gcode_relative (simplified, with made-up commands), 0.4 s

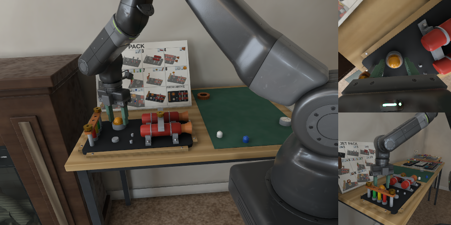R 501 426 844, 0 0 -100, -56 -83 0, 56. Camera -235 312 1229, 89 -9 -45, -13 -99 -4

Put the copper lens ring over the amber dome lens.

G91 G1 X0.5 Y0.1 Z3.6 A0.0 B0.1 C0.2 S71.1
